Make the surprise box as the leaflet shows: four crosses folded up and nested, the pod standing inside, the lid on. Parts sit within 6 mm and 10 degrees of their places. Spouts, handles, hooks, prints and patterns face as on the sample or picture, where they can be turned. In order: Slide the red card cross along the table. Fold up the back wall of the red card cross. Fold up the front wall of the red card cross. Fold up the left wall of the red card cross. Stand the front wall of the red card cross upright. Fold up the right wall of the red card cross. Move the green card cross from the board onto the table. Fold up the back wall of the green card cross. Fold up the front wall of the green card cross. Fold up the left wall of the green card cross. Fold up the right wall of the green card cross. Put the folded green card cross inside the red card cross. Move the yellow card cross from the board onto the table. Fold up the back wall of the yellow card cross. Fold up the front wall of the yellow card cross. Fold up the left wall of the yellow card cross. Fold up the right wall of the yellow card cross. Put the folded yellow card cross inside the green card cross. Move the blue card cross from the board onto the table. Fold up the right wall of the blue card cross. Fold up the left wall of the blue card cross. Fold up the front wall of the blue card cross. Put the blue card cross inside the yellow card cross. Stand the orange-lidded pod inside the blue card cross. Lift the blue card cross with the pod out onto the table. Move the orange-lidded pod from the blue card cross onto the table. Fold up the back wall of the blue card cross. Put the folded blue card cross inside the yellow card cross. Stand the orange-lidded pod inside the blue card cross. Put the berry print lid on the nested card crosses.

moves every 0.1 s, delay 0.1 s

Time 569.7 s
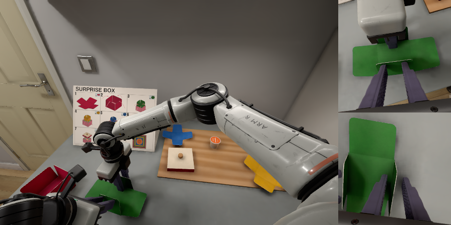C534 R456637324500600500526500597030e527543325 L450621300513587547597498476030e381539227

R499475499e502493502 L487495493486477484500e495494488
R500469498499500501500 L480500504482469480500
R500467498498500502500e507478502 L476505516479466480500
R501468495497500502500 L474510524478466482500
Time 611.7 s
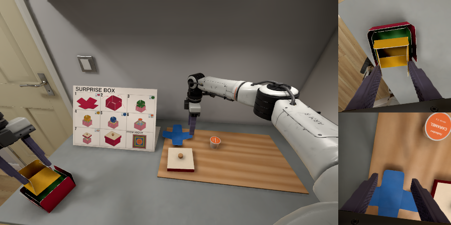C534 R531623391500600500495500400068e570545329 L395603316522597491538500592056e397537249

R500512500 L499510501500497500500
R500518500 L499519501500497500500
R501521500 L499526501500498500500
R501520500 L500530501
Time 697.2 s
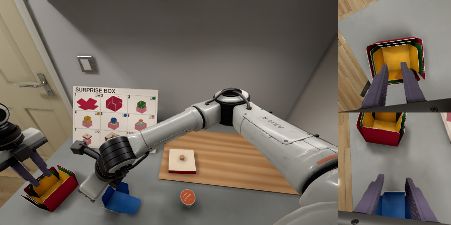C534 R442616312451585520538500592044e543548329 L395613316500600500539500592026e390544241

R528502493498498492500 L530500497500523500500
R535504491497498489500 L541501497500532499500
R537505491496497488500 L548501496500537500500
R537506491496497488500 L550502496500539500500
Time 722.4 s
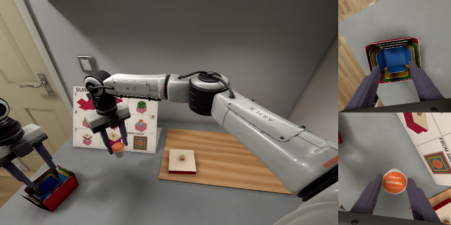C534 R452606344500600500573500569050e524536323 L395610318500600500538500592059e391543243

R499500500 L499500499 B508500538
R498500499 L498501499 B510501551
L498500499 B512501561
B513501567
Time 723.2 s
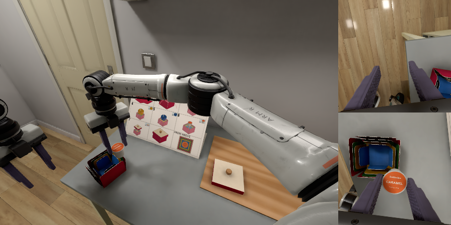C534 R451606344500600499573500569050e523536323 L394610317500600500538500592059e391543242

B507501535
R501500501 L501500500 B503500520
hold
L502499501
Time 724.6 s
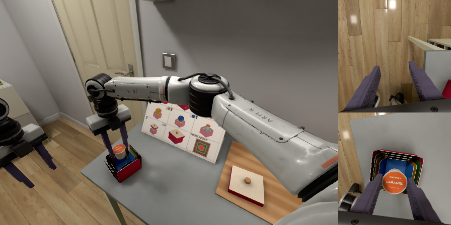C534 R452610344500600500573500569050e524538323 L395610318500600500538500592059e391543243

R502530501
R500529500
R500525500
R500520500
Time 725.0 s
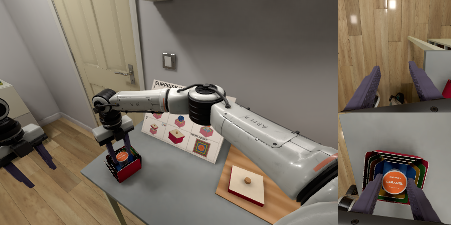C534 R452622344500600499573500569050e524543323 L395610318500600500538500592059e391543242

R500513500
R500508500500500500506
R500504500
R500501500
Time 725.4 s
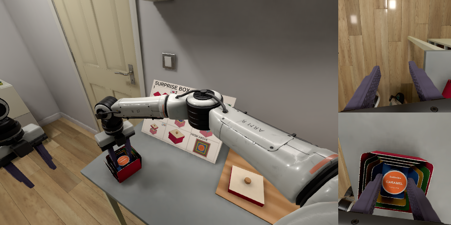C534 R453627344500600499573500569050e523547323 L395610318500600500538500592059e391543242

hold
hold
hold
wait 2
R500494500
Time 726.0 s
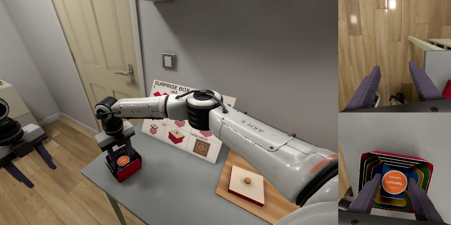C534 R453627344500600499573500569056e523547323 L395610318500600500538500592059e391543242

R500488500
R500482500
R500480500
R500482500
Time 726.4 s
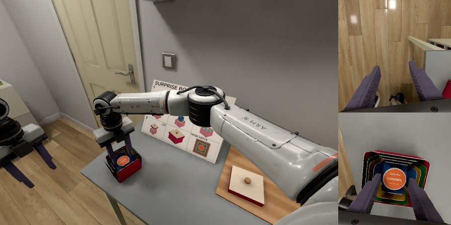C534 R453620344500600500573500569056e524543323 L395610318500600500538500592059e391543242

R500486500500500500540
R500493500500500500540
R500498500500500500540
R500500500500500500540
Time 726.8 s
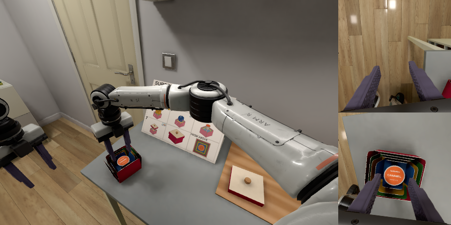C534 R453616344500600500573500568071e524541323 L395610318500600500538500592059e391543242

R500500500500500500540
R500500500500500500535
hold
hold
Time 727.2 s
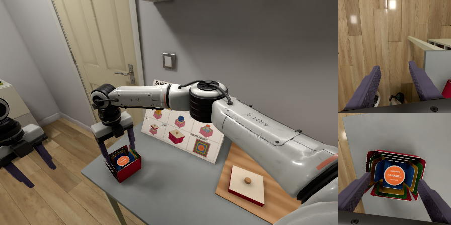C534 R453616344500600500573500568113e524541323 L395610318500600500538500592059e391543242

hold
hold
R499500499501500499500
R498500498505500494500
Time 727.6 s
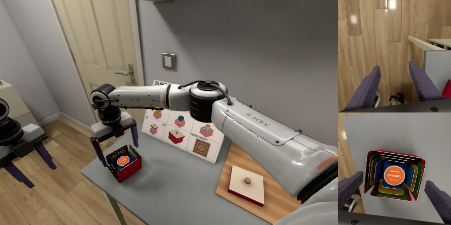C534 R453616344500600500573500568127e524541323 L395610318500600500538500592059e391543242

R497501497509501490500
R497505498508501493500
R499509499
R501510500
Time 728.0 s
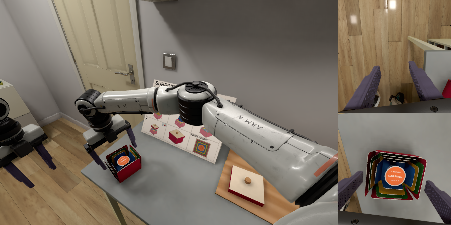C534 R452618343510599510573486567127e517541320 L395610318500600500538500592059e391543243

R501507501
R502503503
R504500504
R505500504
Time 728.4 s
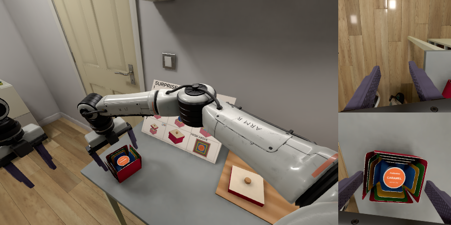C534 R452620344510599510573486567127e518542320 L395610318500600500538500592059e391543243

R503500503499500500500
R502503502497500502500
R501506501495500505500
R500508500494500507500
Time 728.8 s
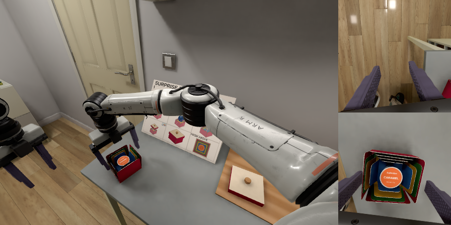C534 R454621345506600505573492568127e521543322 L395610318500600500538500592059e391543242

R499507499494500506500
R498505498497500504500
R497502498
R498501498
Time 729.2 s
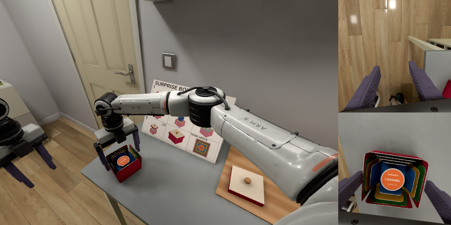C534 R453623345500600500573500568127e524545323 L395610318500600500538500592059e391543242

hold
hold
R500500500500500500484
hold
hold
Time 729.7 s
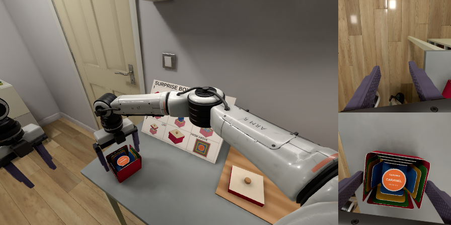C534 R453624344500600500573500568127e524545323 L395610318500600500538500592059e391543242

hold
R500500500500500500489
hold
R500500500500500500490
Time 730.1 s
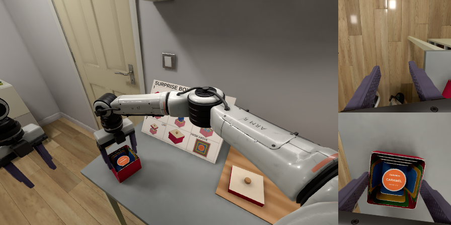C534 R453624344500600500573500568101e524545323 L395610318500600500538500592059e391543242

R500501500
R500501500500500500490
R500501500
R500501500500500500497
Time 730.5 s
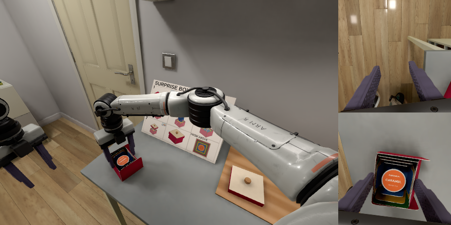C534 R453624344500600500573500568081e524545323 L395610318500600500538500592059e391543242

hold
R500501500500500500507
hold
hold
hold
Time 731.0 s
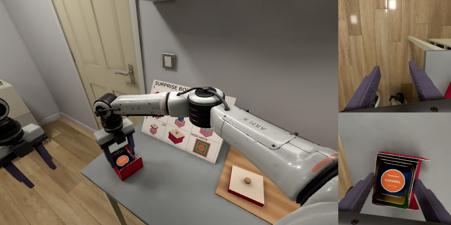C534 R453624344500600500573500568088e524545323 L395610318500600500538500592059e391543243

hold
hold
R500499500500500500508
hold
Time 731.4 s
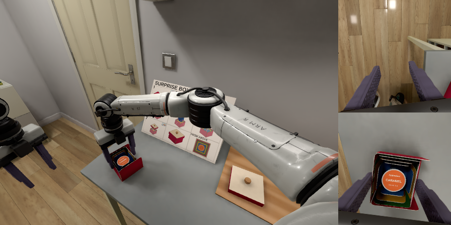C534 R453624344500600500573500568096e524545323 L395610318500600500538500592059e391543242

R500499500500500500506
hold
R500499500500500500507
hold
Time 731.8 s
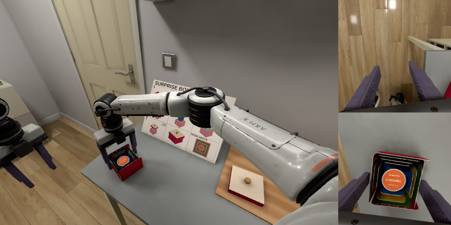C534 R453624344500600500573500568109e524545323 L395610318500600500538500592059e391543242

R500499500500500500519
R500499500
R500497500
R500491500
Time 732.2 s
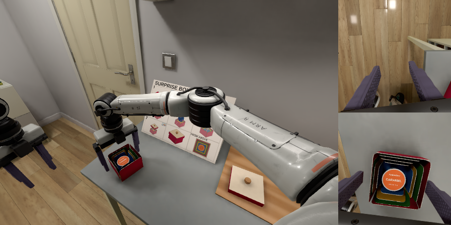C534 R453623344500600500573500568128e524545323 L395610318500600500538500592059e391543242

R500485500
R500481500
R500480500
R500487500
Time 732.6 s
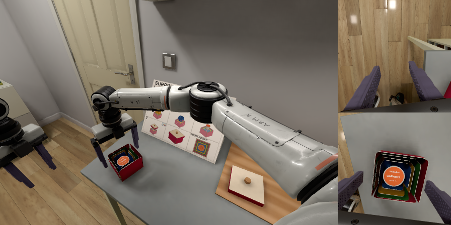C534 R453615344500600500573500568128e525541324 L395610318500600500538500592059e391543242

R500495500
R500500500
hold
R500501500500500500460
R502501499500500500460
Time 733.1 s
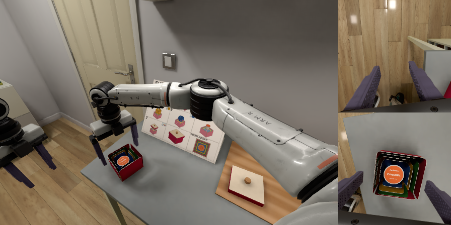C534 R453614344500600500573500568128e525540324 L395610318500600500538500592059e391543242

R505501497500500500460
R508502496
R510503494499500500460
R511503493499500500460
